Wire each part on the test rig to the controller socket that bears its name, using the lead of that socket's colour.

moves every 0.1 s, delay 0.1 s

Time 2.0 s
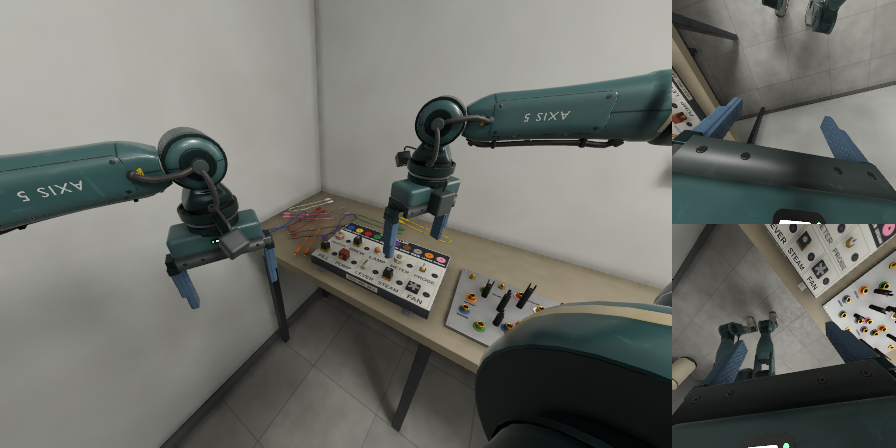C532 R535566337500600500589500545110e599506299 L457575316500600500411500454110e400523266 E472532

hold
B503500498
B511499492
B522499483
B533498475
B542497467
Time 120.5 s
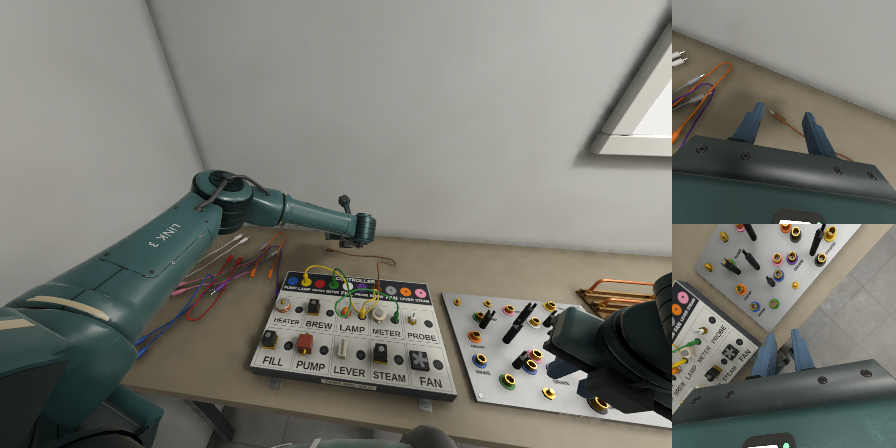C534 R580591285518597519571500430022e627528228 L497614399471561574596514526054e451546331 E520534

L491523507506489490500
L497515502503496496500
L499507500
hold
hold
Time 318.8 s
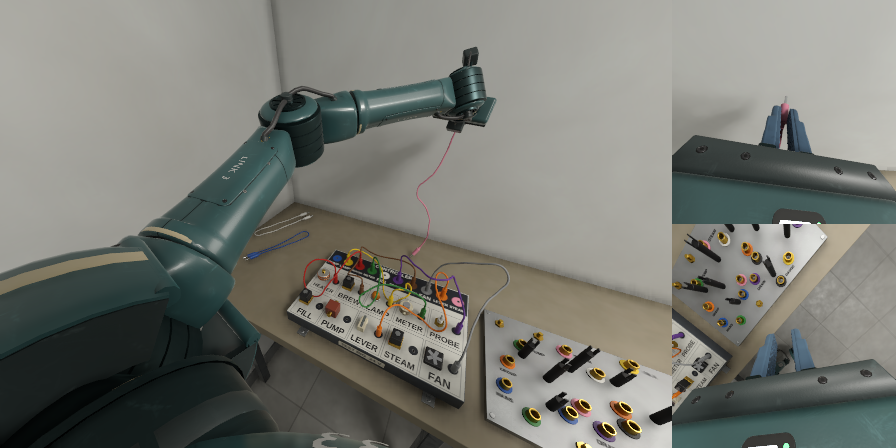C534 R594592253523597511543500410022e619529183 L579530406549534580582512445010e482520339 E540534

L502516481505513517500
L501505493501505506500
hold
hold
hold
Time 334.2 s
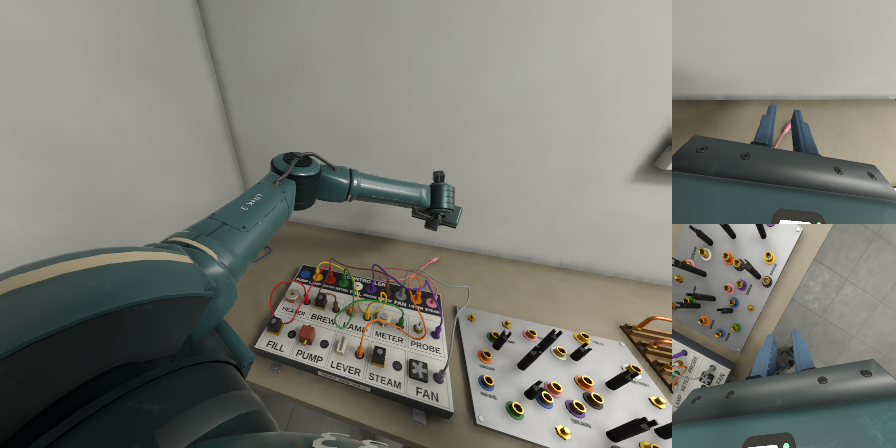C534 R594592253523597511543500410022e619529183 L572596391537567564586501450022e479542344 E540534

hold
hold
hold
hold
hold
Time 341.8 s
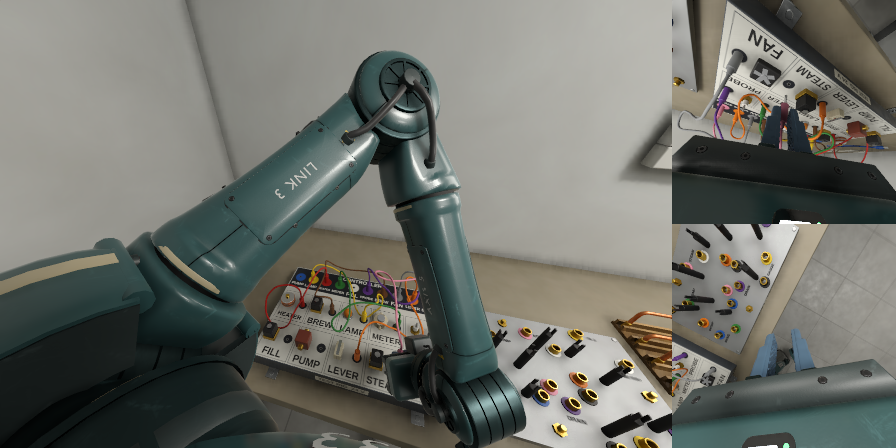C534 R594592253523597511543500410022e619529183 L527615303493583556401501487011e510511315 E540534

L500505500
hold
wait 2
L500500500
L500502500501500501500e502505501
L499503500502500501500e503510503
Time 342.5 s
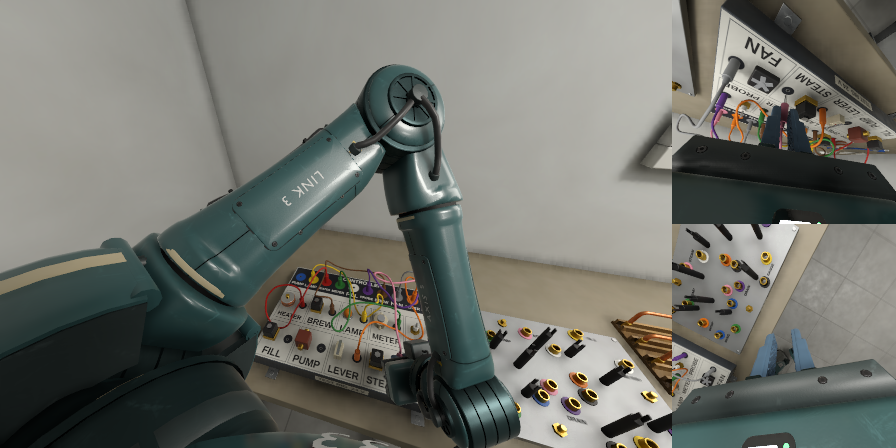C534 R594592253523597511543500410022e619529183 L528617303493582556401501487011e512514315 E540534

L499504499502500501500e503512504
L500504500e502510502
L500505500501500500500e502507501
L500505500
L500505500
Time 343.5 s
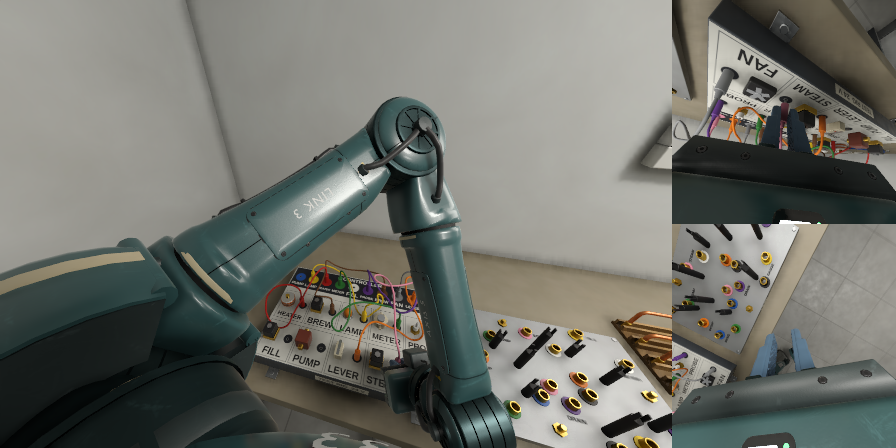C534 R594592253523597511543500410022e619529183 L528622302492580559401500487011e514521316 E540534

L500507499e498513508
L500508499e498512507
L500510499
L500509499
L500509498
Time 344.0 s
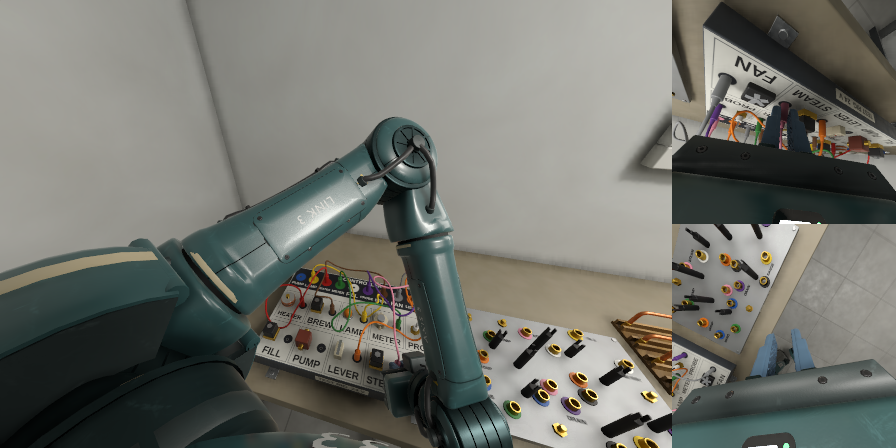C534 R594592253523597511543500410022e619529183 L528624302492580560401500486011e514526318 E540534

L500510498
hold
hold
L500505499498500500500
L500501499499500500510
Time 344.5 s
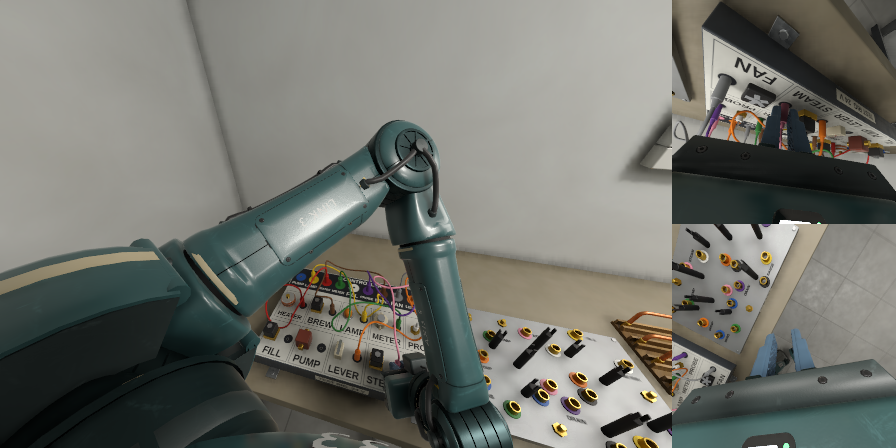C534 R594592253523597511543500410022e619529183 L528624303492579561401500486011e515526318 E540534

L500500500500500500506
L500499500
hold
hold
L500497498
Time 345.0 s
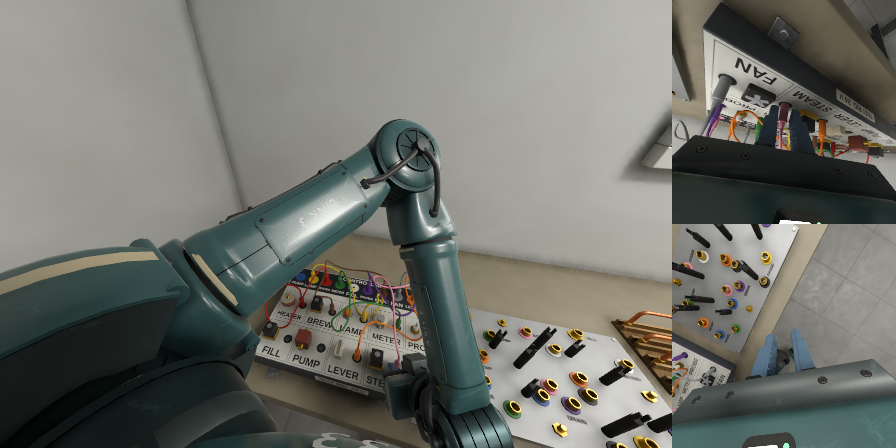C534 R594592253523597511543500410022e619529183 L528624302492578561401500486017e515526317 E540534

L501492495
L501484492
L502476490
L502465490
L501457491
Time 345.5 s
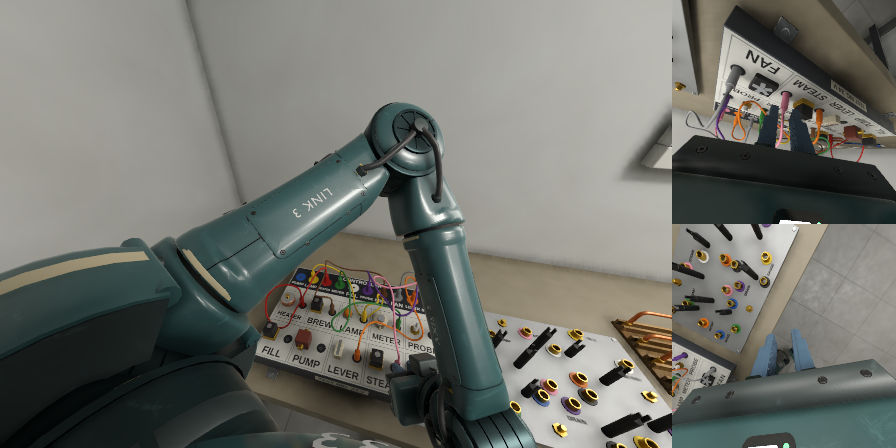C534 R594592253523597511543500410022e619529183 L528617299492579561401500486017e514522316 E540534

L500454494
L500455497500500500505
L500466499
L500480500
L500491501
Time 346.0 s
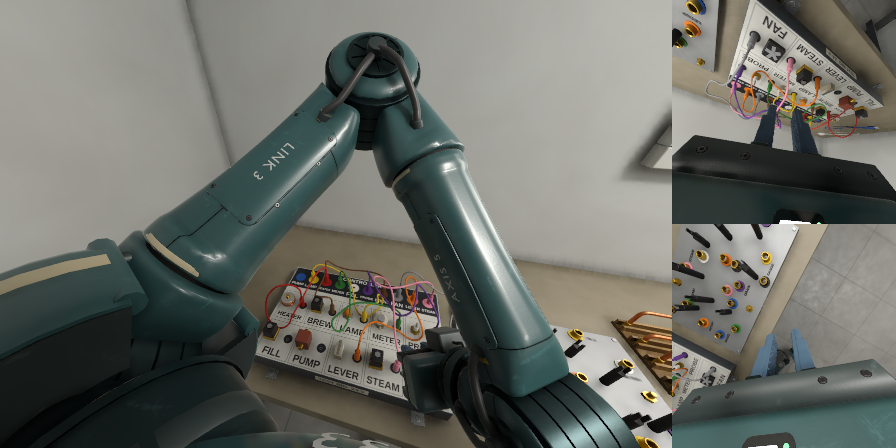C534 R594592253523597511543500410022e619529183 L528594296492579561401500487022e506507317 E540534

hold
hold
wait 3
L501501499
hold
hold
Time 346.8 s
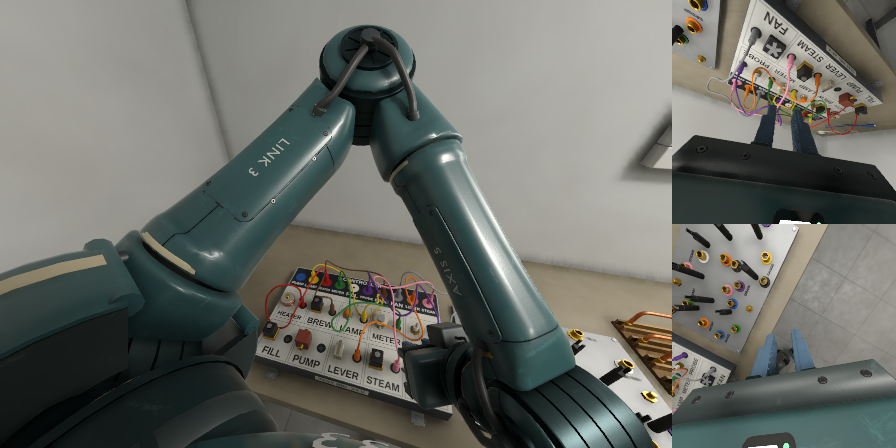C534 R594592253523597511543500410022e619529183 L529592296492579561401500486022e505506317 E540534

hold
B499502503
B496507511
B491514523
L498500501 B487522534
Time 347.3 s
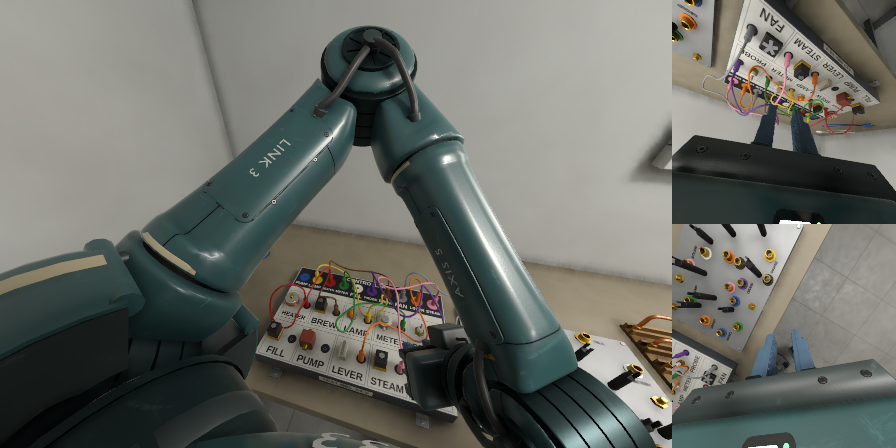C534 R594592253523597511543500410022e619529182 L528592296492579561401500486022e506506317 E540534

B484527542
B482530547
B481531549
B482529547
B484525541
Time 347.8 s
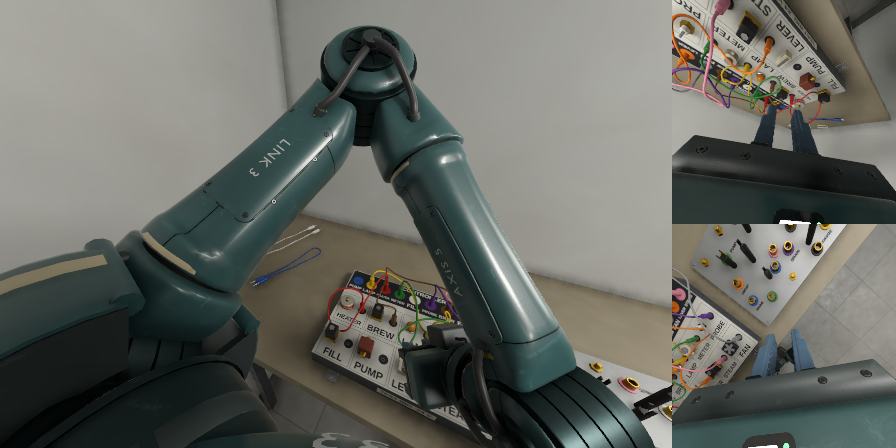C534 R594592253523597511543500410022e619529183 L529592296492579561401500486022e504506317 E540534

B487520532
B491514522
B496507510
hold
hold
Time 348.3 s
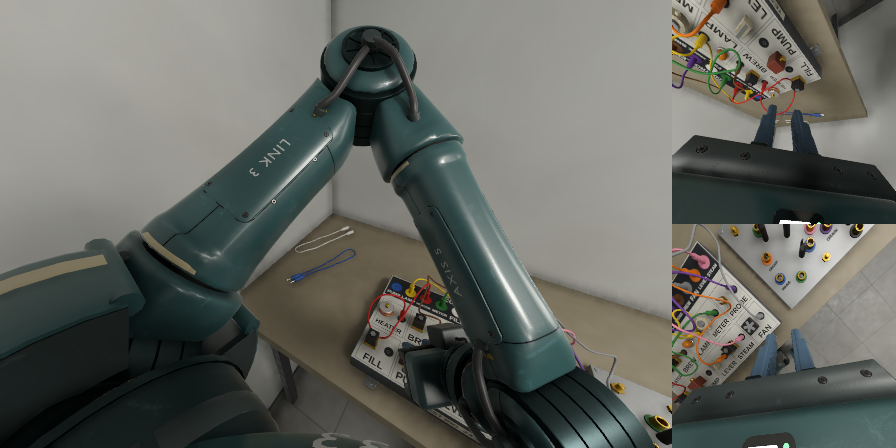C534 R594592253523597511543500410022e620529183 L529592296492579561401501487022e505506317 E540534

hold
hold
hold
hold
L499500504500495497508
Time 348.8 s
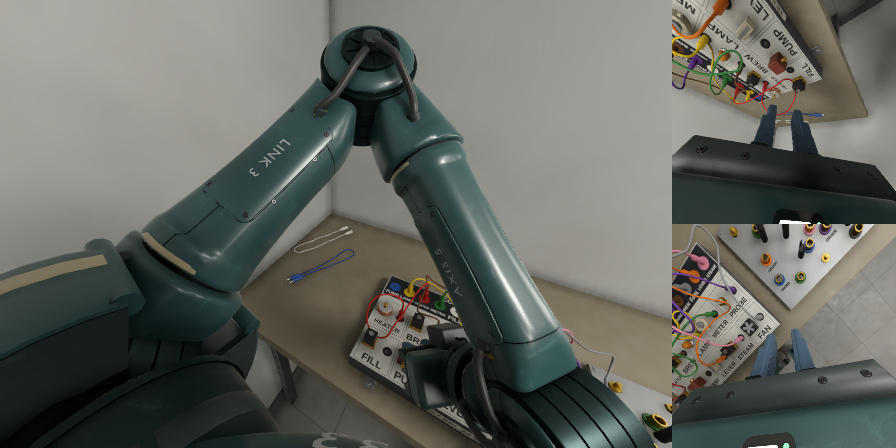C534 R594592253523597511543500410022e619529183 L529592296492579561401500486022e505506317 E540534

L496501508500489494500
L494502515499480490500
L492502520499473487500
L491503523499469485500
L490504524500467484500
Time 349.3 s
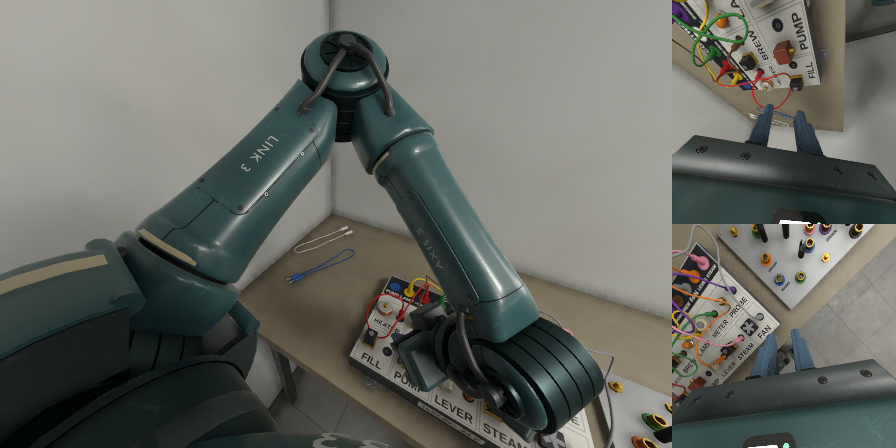C534 R594592253523597511543500410022e619529183 L526593302486581557410514459030e499506322 E540534

L490504525501466485500
L490505525502465486500e478501514
L490505524503465486500e479501512
L491505524503466486500e478502512
L491505524503466487500
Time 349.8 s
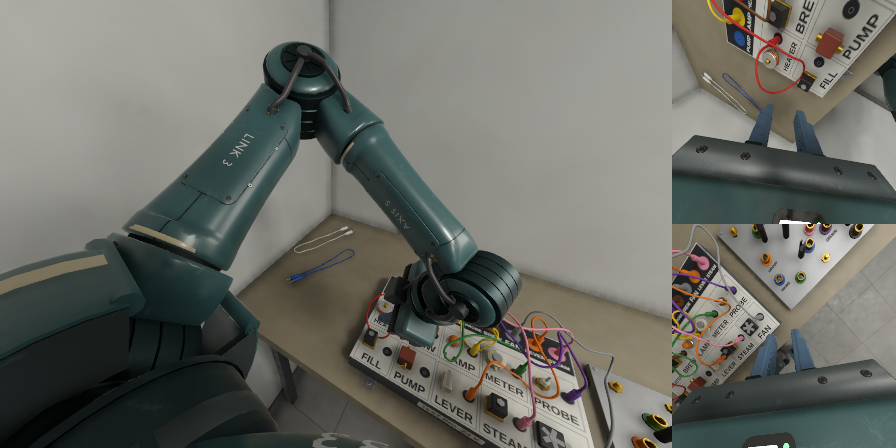C534 R594592253523597511543500410022e619529183 L520596317475585546466536413030e487508331 E540534

L491505524504465488500
L491506524505465489500
L491506524505465490500
L491506524505465491500e479515513
L491506524506465491500e480517512
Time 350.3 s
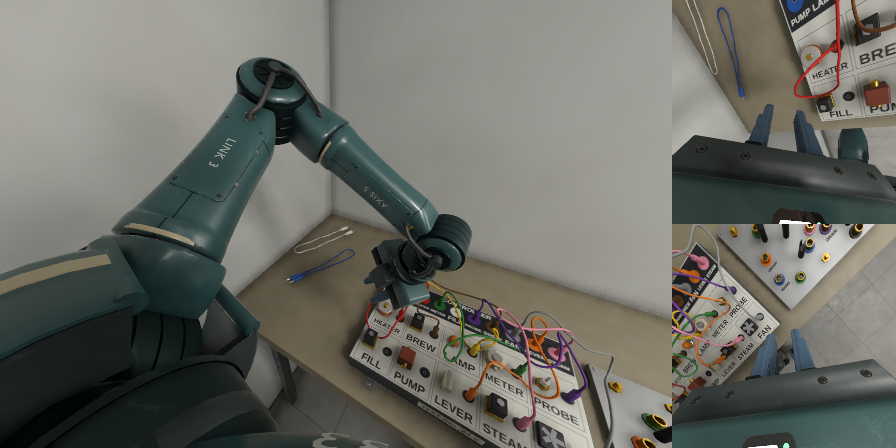C534 R594592253523597511543500410022e619529183 L516599330467589533534543417030e475511337 E540534

L491507524507464492500e480520512
L491507524507464493500e482519510
L491508524508465493500
L491508524508465494500
L492508524508464495500e487516506
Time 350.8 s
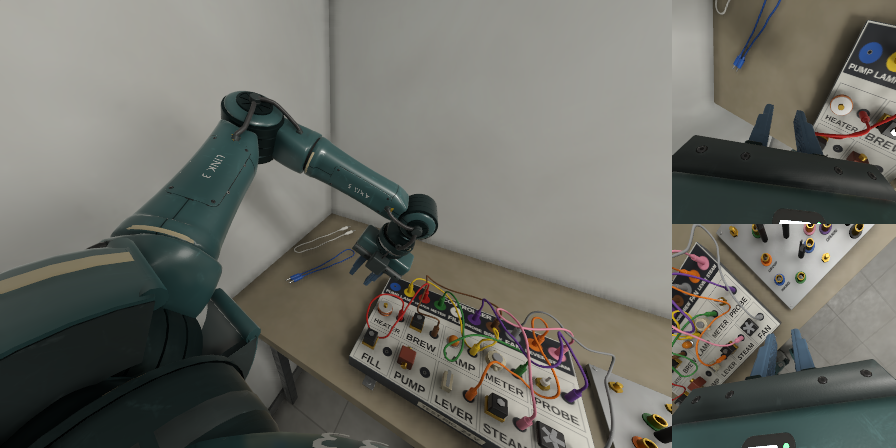C534 R594592253523597511543500410022e619529183 L511603343462590520583543464030e465520343 E540534

L491508524509464496500e488518506
L491509524509464496500e490513504
L492509524509465497500e495507502
L492509524510465498500
L492509524510464498500
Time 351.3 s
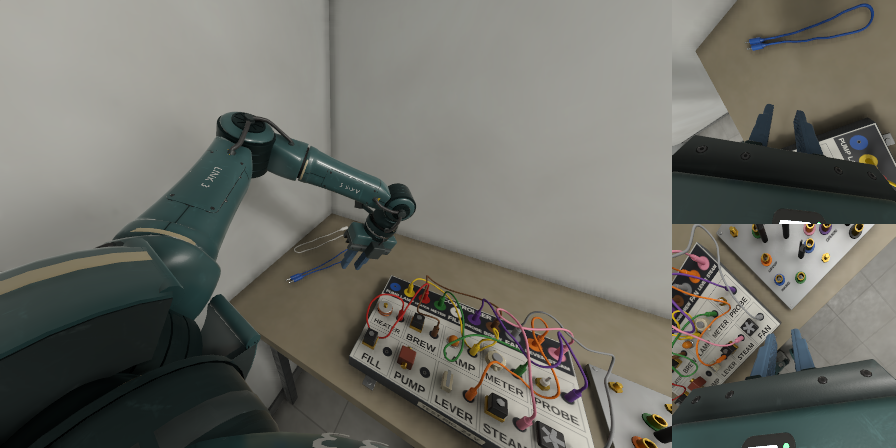C534 R594592253523597511543500410022e619529183 L506608357459591507587537532030e460527345 E540534

L492510525510464499500e498515503
L492510525510464500500e499517503
L491510524511465500500
L492510524511465501500
L492511524511464502500
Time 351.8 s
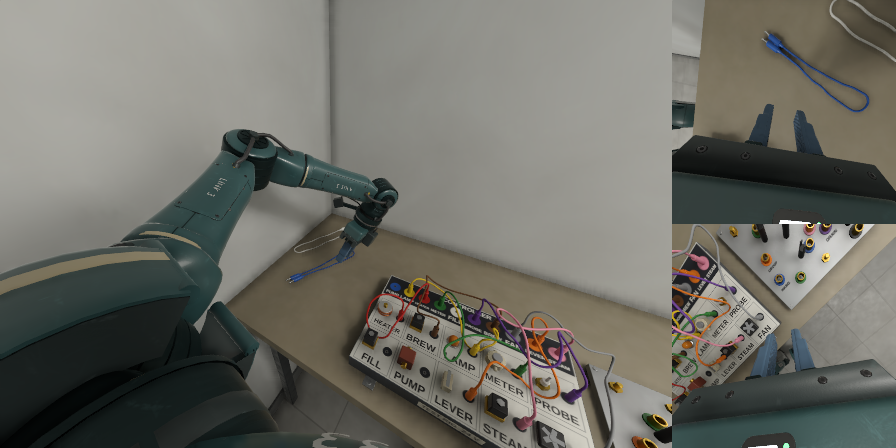C534 R594592253523597511543500410022e619529183 L502613370459591496546524586030e459534346 E540534

L492512525511465502500
L492512524511466502500
L492513523511467503500
L493515520510472503500
L494517515507480503500
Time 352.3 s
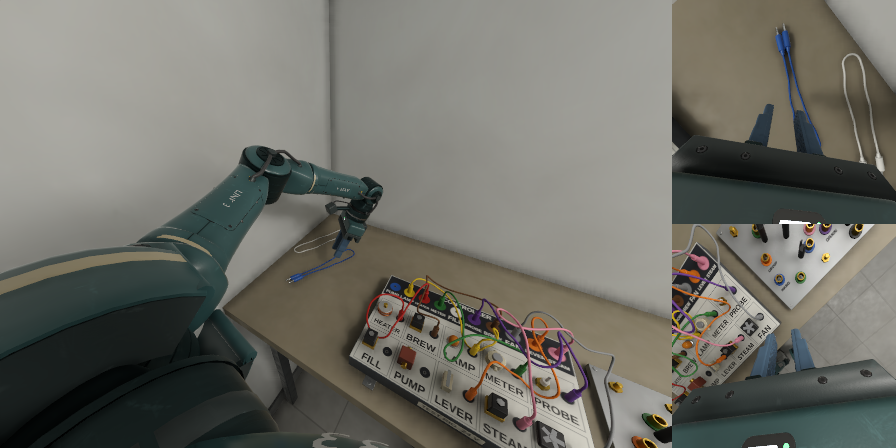C534 R594592253523597511543500410022e619529183 L498619382460591488488507599030e464541347 E540534

L494515509504489502500
L496512504502496500500
L498506501
hold
hold
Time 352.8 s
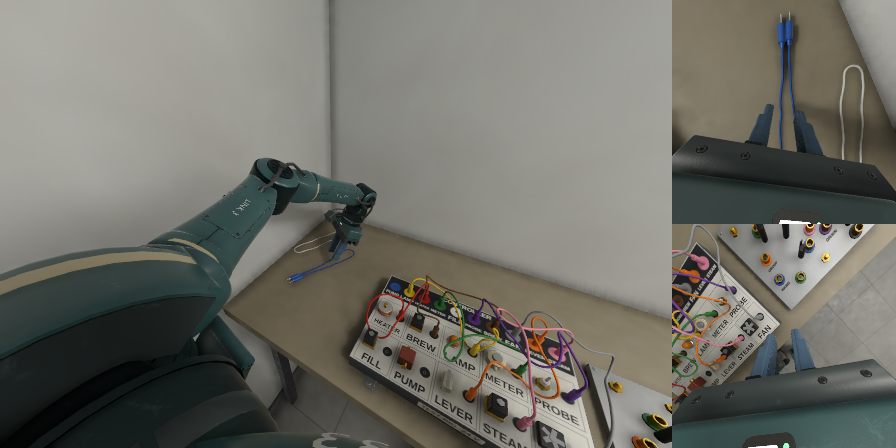C534 R594592253523597511543500410022e619529183 L495626387460591487468500595030e467546347 E540534

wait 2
L500505500500500500484
L500510500
L500514500
L500516500
L501516500
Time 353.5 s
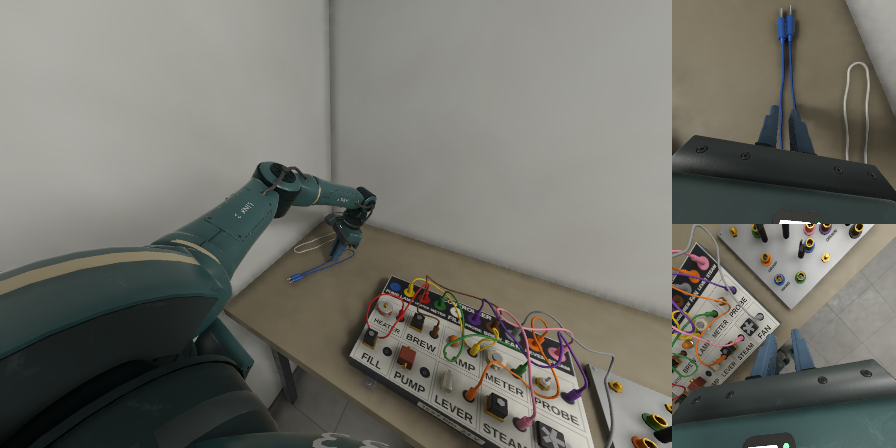C534 R594592253523597511543500410022e619529183 L495630387460591487468500595014e468548346 E540534

L501513500
L500509500
L499505500
L500502500
hold
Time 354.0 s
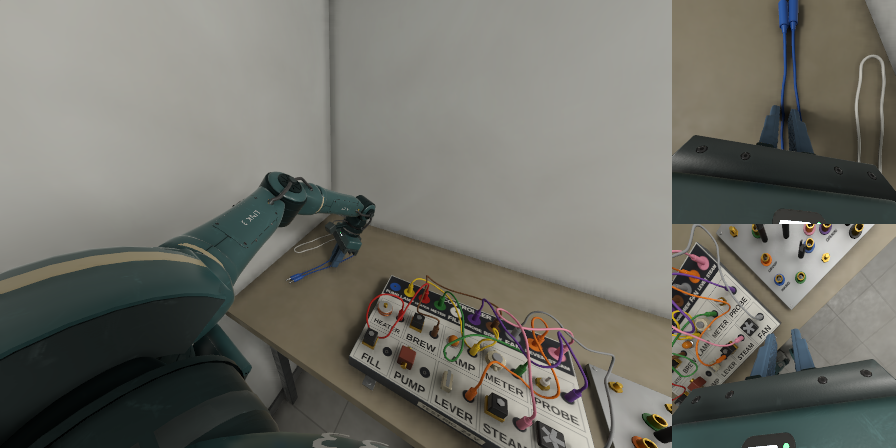C534 R594592253523597511543500410022e619529183 L495636387460591486468500595014e470552346 E540534

L500500500500500500486
hold
hold
L500500500
hold
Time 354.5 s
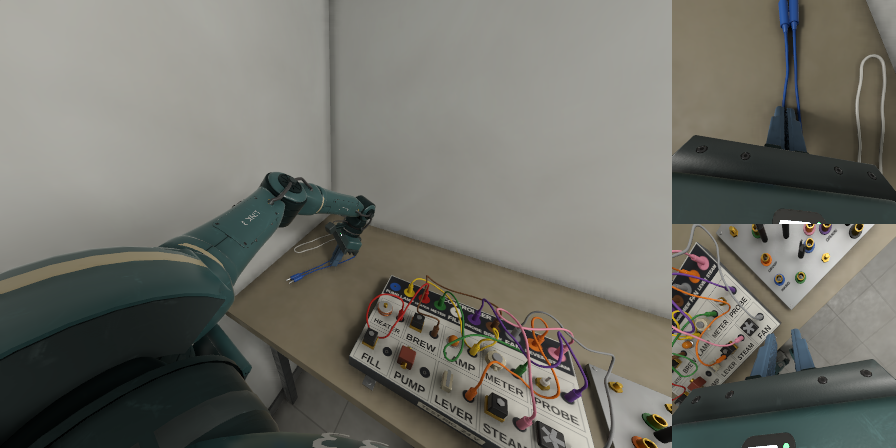C534 R594592253523597511543500410022e619529183 L495636387460591487468500595002e470553346 E540534

hold
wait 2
L505500499
L512500498
L521500496
L527501495
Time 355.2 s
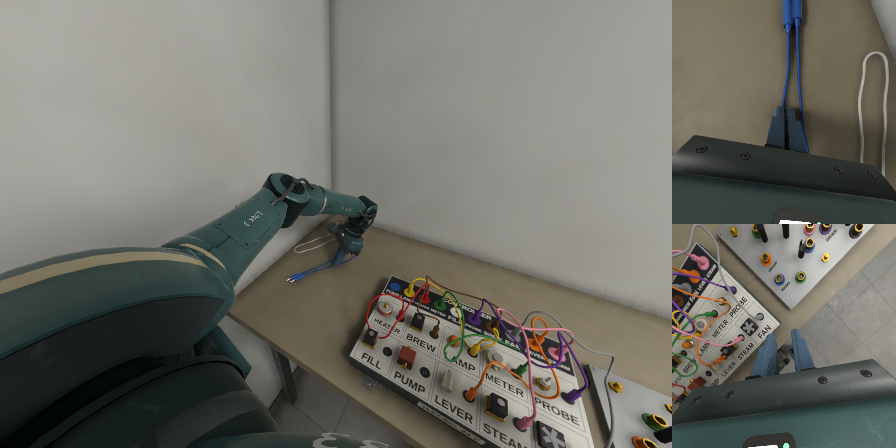C534 R594592253523597511543500410022e619529183 L497636386460591486468500595002e472553345 E540534

L530501493
L530501493
L523501494
L515501496
L508501499
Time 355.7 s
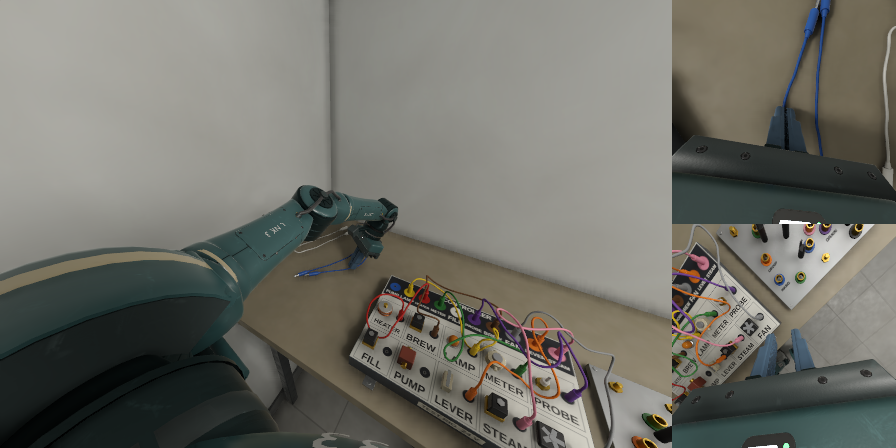C534 R594592253523597511543500410022e619529183 L512636383459590487468500595002e486557341 E540534

hold
hold
hold
hold
L500501500500500500520
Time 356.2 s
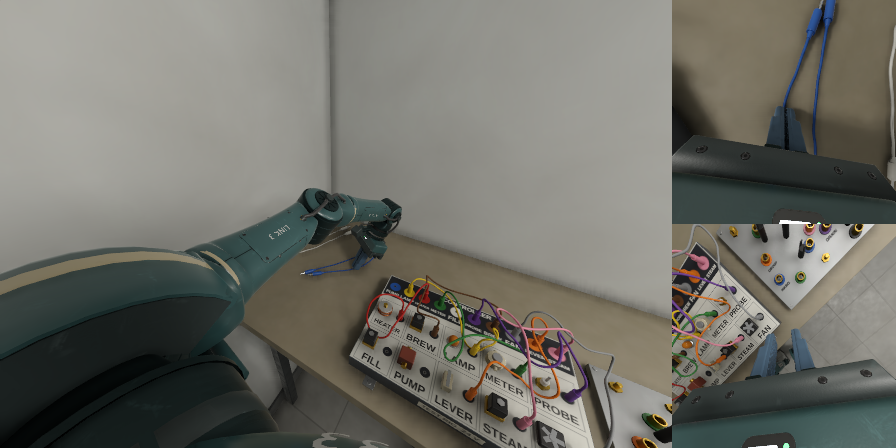C534 R594592253523597511543500410022e619529183 L514636383460591487468500595002e487558340 E540534

hold
hold
hold
hold
L500497499
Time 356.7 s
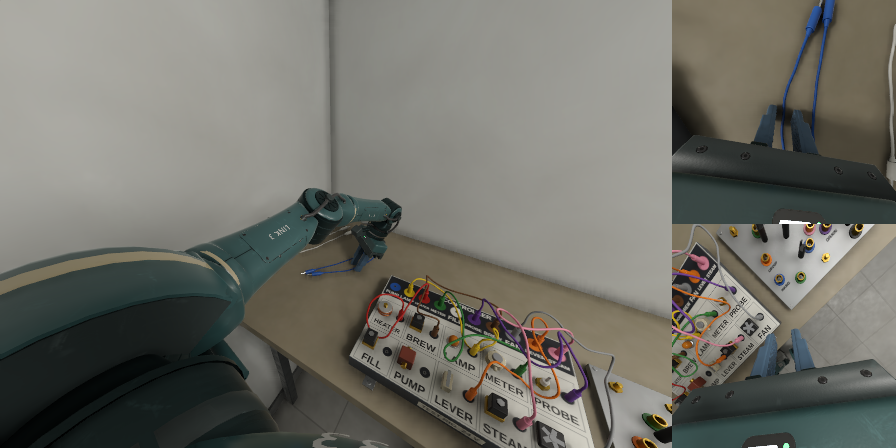C534 R594592253523597511543500410022e619529183 L514636383460591487468500595022e487558340 E540534

L500490499
L499482501
L499476501
L499477500
L500481500
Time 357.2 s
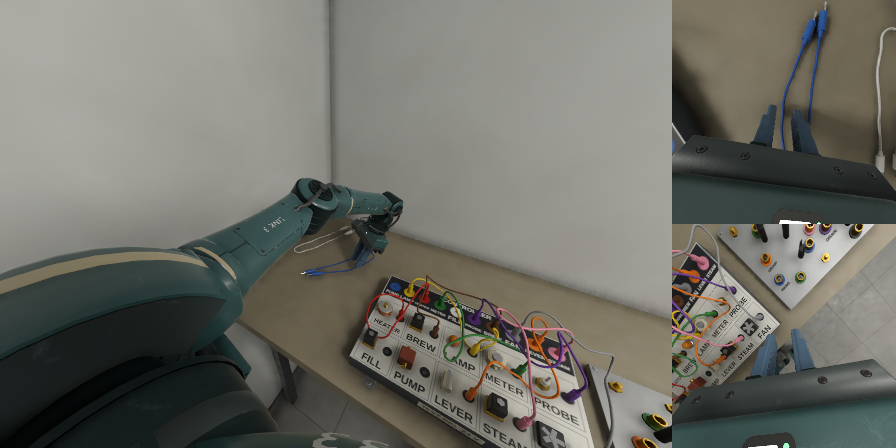C534 R594592253523597511543500410022e619529183 L514629383460591487468500595022e484553342 E540534

L500488500
hold
hold
L499500500500500501521
L493499498500504504500
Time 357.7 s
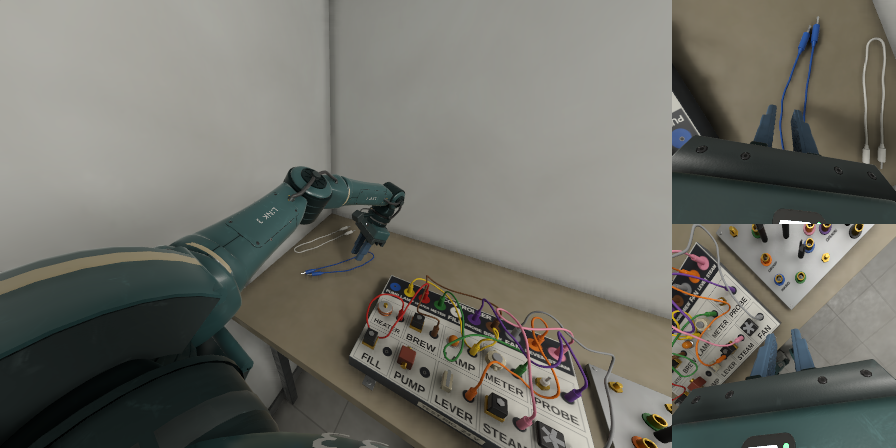C534 R594592253523597511543500410022e619529183 L514623382460591487468500595022e483549343 E540534

L485498496500509508500
L472496492499515514500
Re500500500 L462494490499521519500e488483504
L457493488499525523500e485485504
L457494488499525523500e483491504
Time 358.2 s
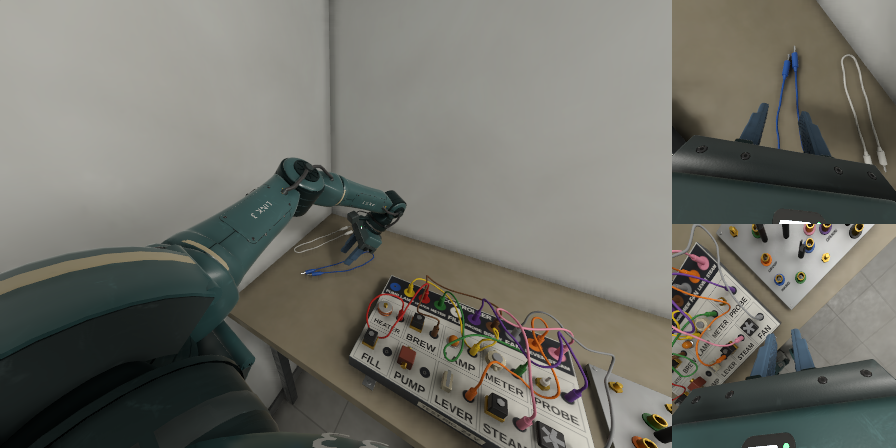C534 R594592253523597511543500410022e619529183 L502622379441580497490496599043e478544344 E540534

L465500491499521519500e488498503
L474505495499515514500e491505502
L484508497499508508500e493510502
L493509499499503503500e497509501
L498506500e500507500
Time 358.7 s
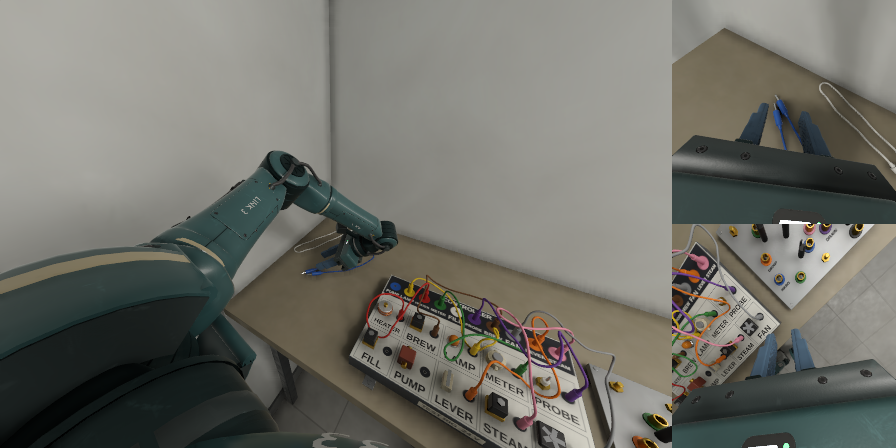C534 R594592253523597511543500410022e619528183 L485622375422559520525500597043e472543346 E540534

hold
L500500500
hold
L500500500500499500477
L499501500500495500500
L498503499500490500500
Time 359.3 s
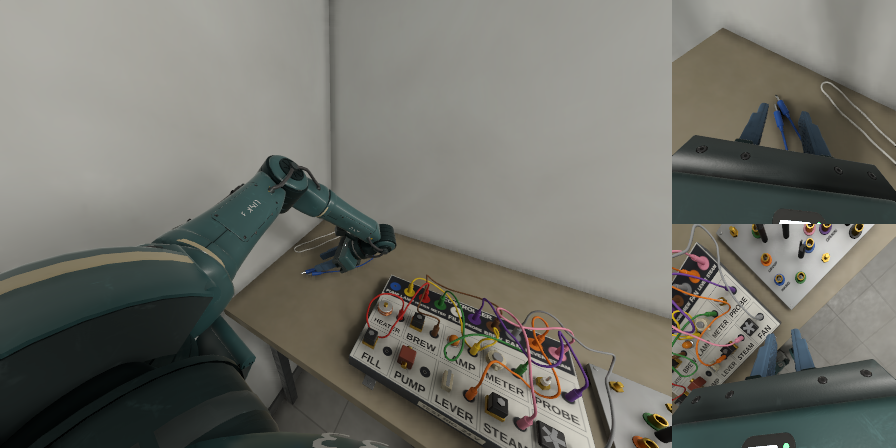C534 R594592253523597511543500410022e619528183 L485623375422559520525500597043e471545346 E540534

L497505499500483500500
L497507499500479500500
L497509499500480500500
L497510499500483500500
L498512500501490500500
